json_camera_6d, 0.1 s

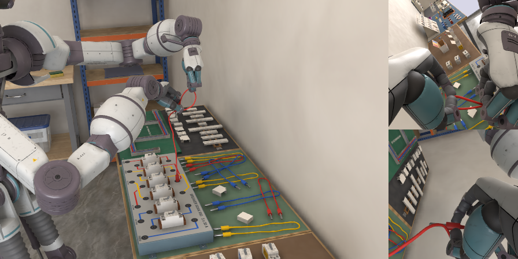R -46 -86 1591, 71 48 51, -15 -60 79, 0, tips 22 44 132, 28 70 135, 9 54 83. L -7 -142 1558, 4 94 35, -24 -33 91, 0, tips 25 -49 133, 28 -65 135, 8 -56 79. Base. Camera 843, -4 -92 -38
{"right": {"position": [-0.046, -0.086, 1.591], "rotation": [-0.683, 0.639, 0.354, -0.153, -0.599, 0.786], "gripper": 0.000, "thumb": [0.022, 0.044, 0.132], "index": [0.028, 0.070, 0.135], "middle": [0.009, 0.054, 0.083]}, "left": {"position": [-0.007, -0.142, 1.558], "rotation": [-0.969, 0.120, -0.216, -0.245, -0.330, 0.912], "gripper": 0.000, "thumb": [0.025, -0.049, 0.133], "index": [0.028, -0.065, 0.135], "middle": [0.008, -0.056, 0.079]}, "base": [0.000, 0.000, 0.000]}

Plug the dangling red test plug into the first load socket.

{"right": {"position": [-0.049, -0.087, 1.593], "rotation": [-0.683, 0.639, 0.354, -0.153, -0.599, 0.786], "gripper": 0.000, "thumb": [0.027, 0.064, 0.120], "index": [0.031, 0.050, 0.122], "middle": [0.009, 0.054, 0.081]}, "left": {"position": [-0.010, -0.142, 1.558], "rotation": [-0.969, 0.120, -0.217, -0.245, -0.331, 0.911], "gripper": 0.000, "thumb": [0.027, -0.064, 0.123], "index": [0.031, -0.052, 0.125], "middle": [0.008, -0.055, 0.082]}, "base": [0.000, 0.000, 0.000]}
